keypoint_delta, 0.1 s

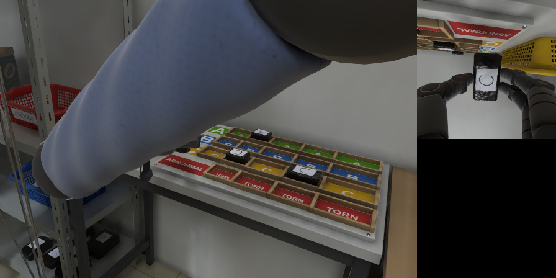R -59 294 723, 35 23 91, -93 0 36, 48, tips 0 -36 176, 15 34 178, -15 34 178. Base. Camera 398, 2 39 92, 100 -5 0

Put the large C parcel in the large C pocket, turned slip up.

R538479496459529510483530487t500509498i500494499m500494499 B500500500
